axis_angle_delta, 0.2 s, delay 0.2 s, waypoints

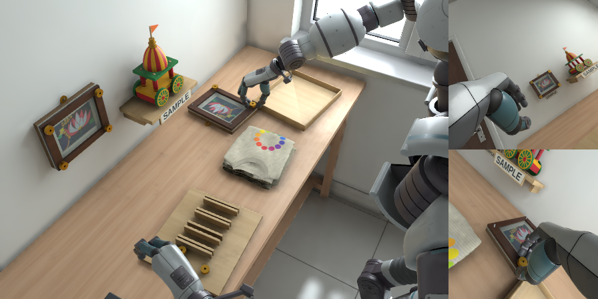R 729 -357 52, 5 2 -100, 93 35 6, 25, tips 21 35 153, 34 81 155, 9 80 155. L 534 472 247, 75 -15 -64, -63 13 -77, 24, tips 21 -35 153, 30 -80 155, 6 -80 155. Base. Camera 115 820 1112, 38 -60 -71, -85 -53 -1

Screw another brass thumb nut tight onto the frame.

right position: 0.0 0.0 0.0; rotation: 0.01 0.00 -1.00 6.9; gripper: 0.3; thumb: 0.1 1.3 -0.3; index: -0.1 -0.9 -0.2; middle: 0.0 -0.9 -0.3
left position: 0.0 0.0 0.0; gripper: 2.4; thumb: 0.0 0.0 0.0; middle: 0.0 0.0 0.0
base: 0.0 0.0 0.0
